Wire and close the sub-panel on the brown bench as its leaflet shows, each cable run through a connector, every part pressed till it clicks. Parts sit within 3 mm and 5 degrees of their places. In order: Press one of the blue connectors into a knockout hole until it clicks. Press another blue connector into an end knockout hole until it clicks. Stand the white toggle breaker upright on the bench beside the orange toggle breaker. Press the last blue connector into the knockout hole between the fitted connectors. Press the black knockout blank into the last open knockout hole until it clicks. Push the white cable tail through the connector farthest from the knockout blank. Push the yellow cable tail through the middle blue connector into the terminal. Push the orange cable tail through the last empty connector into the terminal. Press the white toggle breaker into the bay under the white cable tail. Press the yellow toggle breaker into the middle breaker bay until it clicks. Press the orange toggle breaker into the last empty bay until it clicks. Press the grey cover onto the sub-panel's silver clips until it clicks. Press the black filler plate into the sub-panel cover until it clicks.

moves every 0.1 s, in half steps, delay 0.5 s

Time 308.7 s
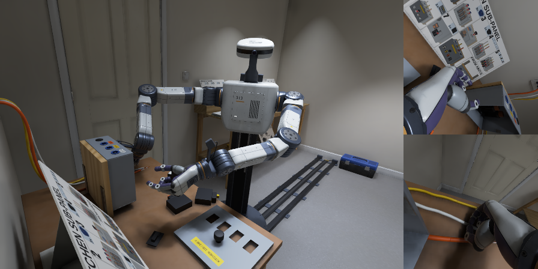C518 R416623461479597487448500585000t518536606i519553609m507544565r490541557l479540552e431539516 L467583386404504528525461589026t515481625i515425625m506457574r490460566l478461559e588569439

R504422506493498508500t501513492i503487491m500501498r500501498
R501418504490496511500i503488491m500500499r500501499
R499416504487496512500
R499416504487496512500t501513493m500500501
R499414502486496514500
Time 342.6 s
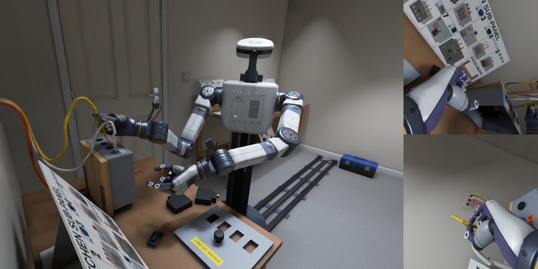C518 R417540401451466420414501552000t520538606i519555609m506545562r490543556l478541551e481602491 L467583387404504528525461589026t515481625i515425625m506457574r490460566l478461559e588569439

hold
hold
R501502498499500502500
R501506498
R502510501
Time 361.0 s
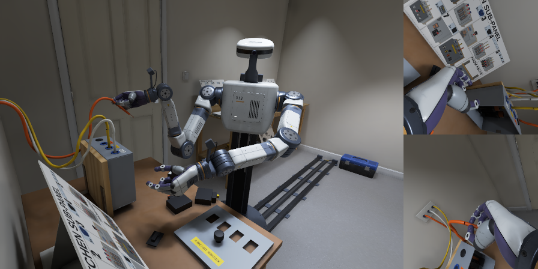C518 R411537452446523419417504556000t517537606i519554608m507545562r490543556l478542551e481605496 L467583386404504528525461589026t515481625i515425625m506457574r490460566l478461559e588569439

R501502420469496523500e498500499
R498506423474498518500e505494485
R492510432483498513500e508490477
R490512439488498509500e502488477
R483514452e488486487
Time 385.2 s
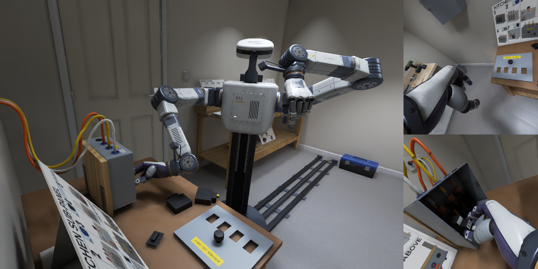C518 R441601407432535435430498572020t514529624i523564626m506563625r490543556l478541551e461535472 L572538403500600500508500600026t515481625i515425625m506457574r490460566l478461559e656499444

R529488532r500501505l501498503
R512494513l501499503
Rr500501503
Rr500500502l500500502
hold
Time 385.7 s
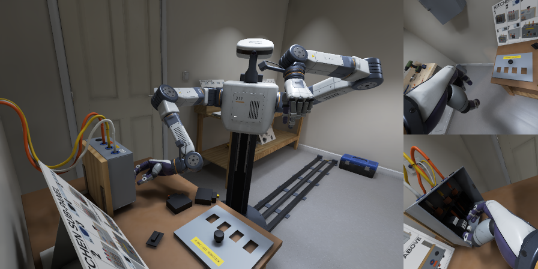C518 R447599413432534435430498572032t514523624i523570625m506571625r490541560l478540555e460534472 L572538403500600500508500600026t515481625i515425625m506457574r490460566l478461559e656499444

R511500500501504496500t500488500i500513500m500512500r500499501
R535502498504512489500t500476500i500525500m500524500r500499501
R563504495507524479500t501473501i500527501m500529500
R589508493509534469500t500479500e556508461
R602510494510540465500i500509499e573494456
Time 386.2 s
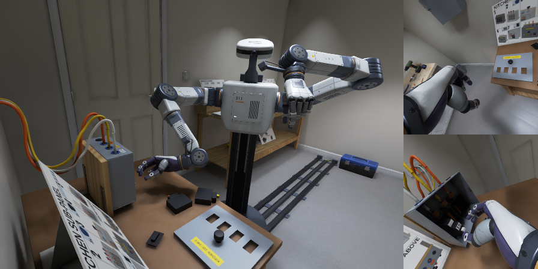C518 R450598415432534435430498572032t515523624i524570625m506571625r490541565l479539559e460533472 L572538403500600500508500600026t515481625i515425625m506457574r490460566l478461559e656499444

R607508491511540464500e584484455
R605508493511542464500m500501500e582492461
R603506492511542464500e570508470
R603510492511540462500
R603510492511540462500
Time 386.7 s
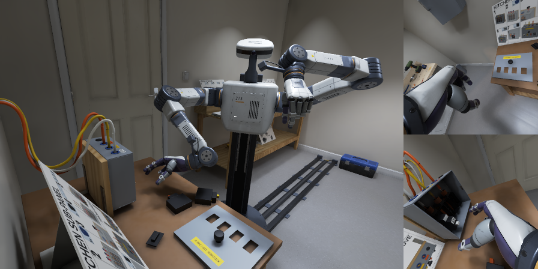C518 R464600415428549450445505583093t515493625i524600626m506601626r490540566l478538559e470534465 L572538403500600500508500600026t515481625i515425625m506457574r490460566l478461559e656499444

R600512493511540464500e566524481 Le499502502
R600510493511542464500e572514483
R589508493508538467500e564512487
R567506496507528475500e549510492
R539506497503516484500
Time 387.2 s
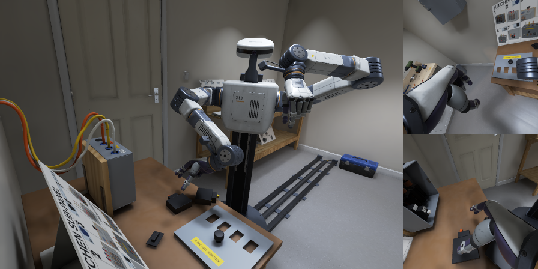C518 R491603414436575482481508598096t515491624i524603625m506603625r490540566l478538559e488537457 L572538403500600500508500600026t515481625i515425625m506457574r490460566l478461559e656498444

R516504497
R503502499501502498500
R500500500
hold
R499502502
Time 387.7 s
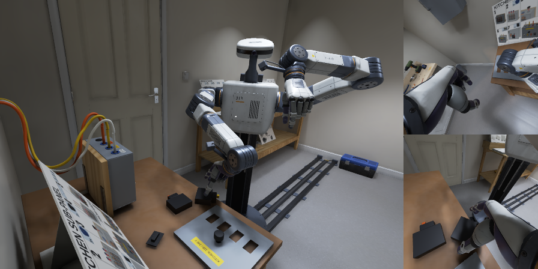C518 R514606414456590505513501599096t515491624i524603625m506603625r490540566l478538559e503540455 L572538403500600500508500600026t515481625i515425625m506457574r490460566l478461559e656498445

R496512501
R493522502
R491534501500498500500e495530502
R491538501e495538502
R491540501e497542503
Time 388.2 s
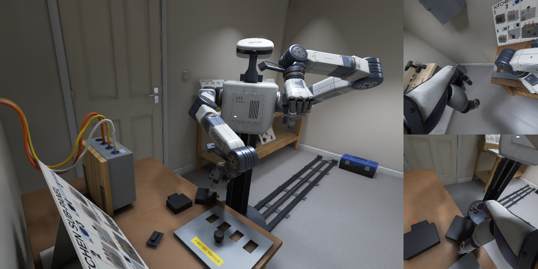C518 R515606414458591506515500599096t515491624i524603625m506603625r490540566l478538559e503541455 L572538403500600500508500600026t515481625i515425625m506457574r490460566l478461559e656499444

R492532499
R496524501
R498516499
R500510500
R500504500
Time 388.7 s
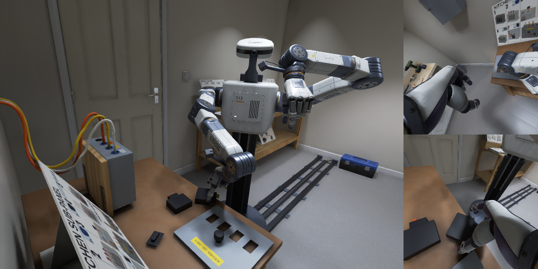C518 R513613414458591506514500599096t515491624i524603625m506603625r490540566l478538559e503548455 L572538403500600500508500600026t515481625i515425625m506457574r490460566l478461559e656499444

hold
hold
Rt500506500i500496500m500495500
Ri500496500
Rt500505500i500498500m500495500
